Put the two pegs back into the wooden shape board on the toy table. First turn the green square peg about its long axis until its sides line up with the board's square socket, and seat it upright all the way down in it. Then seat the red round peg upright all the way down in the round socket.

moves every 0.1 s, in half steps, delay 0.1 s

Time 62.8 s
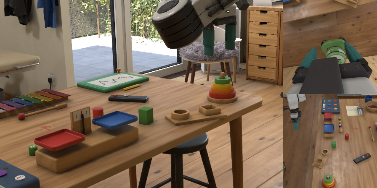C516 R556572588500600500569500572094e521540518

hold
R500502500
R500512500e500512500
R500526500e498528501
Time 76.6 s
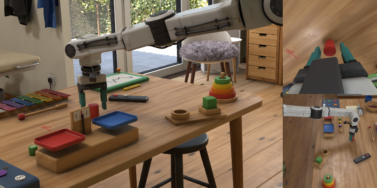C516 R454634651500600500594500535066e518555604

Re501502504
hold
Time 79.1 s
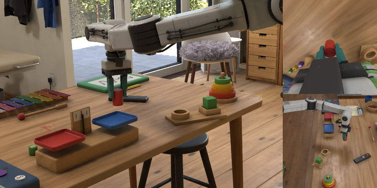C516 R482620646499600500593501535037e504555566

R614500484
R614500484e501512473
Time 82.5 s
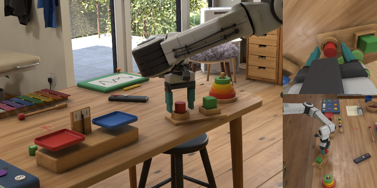C516 R530632638500600500594500535071e507568559

R500484500
R500458500e491474505
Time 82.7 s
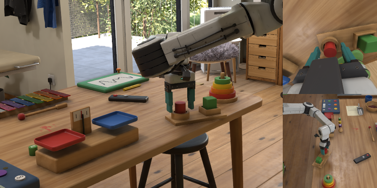C516 R530631638500600500594500535071e507567559

R500428500e485458504
R502404499e484448506
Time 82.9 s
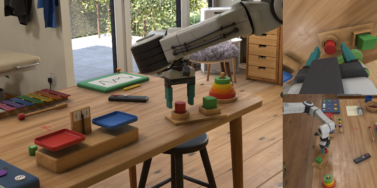C516 R530624638500600500594500535071e505563559

R502396499e485446507
R500402500e488448510
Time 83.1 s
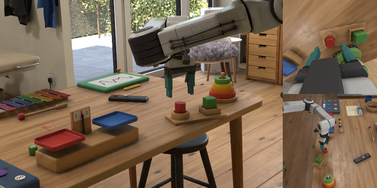C516 R530613638500600501593500535071e504557560

R500426500
R500456500
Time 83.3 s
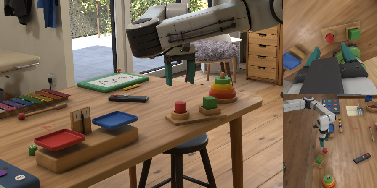C516 R530606638500600501594500535071e503555560

R500482500
R500494500
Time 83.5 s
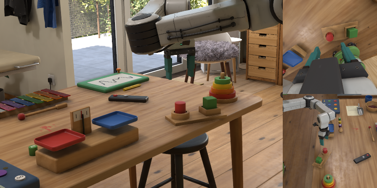C516 R530602638500600500594500535071e502552561

hold
hold
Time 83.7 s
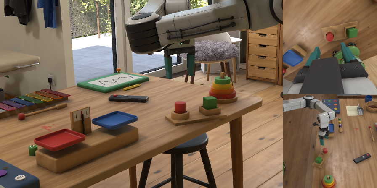C516 R530602638500600500594500535071e502552561

hold
hold
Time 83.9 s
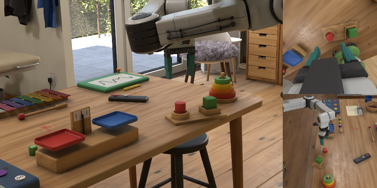C516 R530602638500600500594500535071e502552561

hold
hold
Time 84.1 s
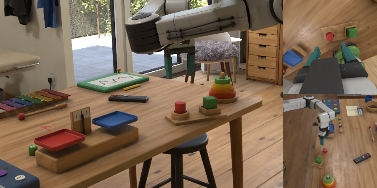C516 R530602638500600500594500535071e502552561

hold
hold
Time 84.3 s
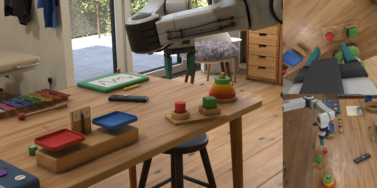C516 R530602638500600500594500535071e502552561

done
